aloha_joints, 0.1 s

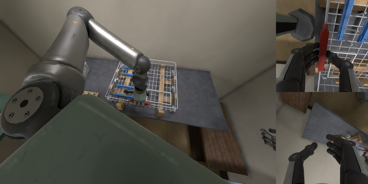R joints 110 97 -112 107 -54 19 -43, 494 -451 266, 46 45 -77, -81 57 -16, 25, tips 0 -22 145, 23 20 147, 0 21 146, -23 20 147. L joints 100 42 -116 135 -69 -8 22, 353 172 162, -1 -3 -100, 92 39 -2, 13, tips 0 17 144, 23 -14 146, 0 -14 146, -23 -14 146. Torso joints 851. Base. Camera 112 35 733, 45 29 -85, 54 -84 0
[1.739, 0.731, -2.029, 2.353, -1.205, -0.142, 0.390, 0.11, 0.000, 0.017, 0.144, 0.023, -0.014, 0.146, 0.000, -0.014, 0.146, -0.023, -0.014, 0.146, 1.912, 1.700, -1.952, 1.869, -0.943, 0.323, -0.758, 0.20, 0.000, -0.022, 0.145, 0.023, 0.020, 0.147, 0.000, 0.021, 0.146, -0.023, 0.020, 0.147, 0.851, 0.000, 0.000, 0.000]

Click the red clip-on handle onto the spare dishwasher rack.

[1.725, 0.728, -2.034, 2.342, -1.199, -0.156, 0.381, 0.00, 0.000, -0.017, 0.122, 0.023, 0.006, 0.137, 0.000, 0.005, 0.137, -0.023, 0.007, 0.136, 1.912, 1.700, -1.952, 1.868, -0.943, 0.323, -0.758, 0.20, 0.000, -0.022, 0.145, 0.023, 0.021, 0.146, 0.000, 0.020, 0.146, -0.023, 0.021, 0.147, 0.851, 0.000, 0.000, 0.000]
